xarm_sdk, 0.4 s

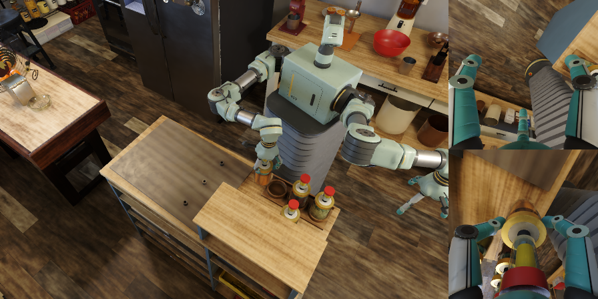R 395 79 172, 0 -1 -100, -99 -10 0, 67, tips 0 -41 146, 37 22 146, -35 21 146. L 164 587 281, 0 0 -100, 96 -27 0, 142, tips 0 82 147, 71 -41 147, -71 -41 147. Base. Camera 990 540 1221, -39 -48 -79, -76 64 -1
right.set_servo_cartesian([395.1, 79.1, 171.8, 180.0, -0.3, -84.0])
right.set_gripper_position(401)
right.move_thumb(0.0, -41.3, 146.3)
right.move_index(37.0, 21.5, 146.3)
right.move_middle(-34.8, 20.5, 146.5)
left.set_servo_cartesian([163.7, 586.9, 280.8, -180.0, 0.0, 74.5])
left.set_gripper_position(850)
left.move_thumb(0.0, 82.0, 146.6)
left.move_index(71.1, -41.0, 146.5)
left.move_middle(-71.1, -41.0, 146.5)
base.move(0.0, 0.0, 0.0)

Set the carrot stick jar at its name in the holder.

right.set_servo_cartesian([365.2, 146.8, 170.7, 180.0, 0.1, -74.2])
right.set_gripper_position(312)
right.move_thumb(0.0, -11.3, 135.6)
right.move_index(1.0, -3.4, 129.3)
right.move_middle(0.0, 0.0, 129.9)
left.set_servo_cartesian([163.4, 586.8, 280.9, -180.0, 0.0, 74.5])
base.move(-0.1, 0.1, 0.0)
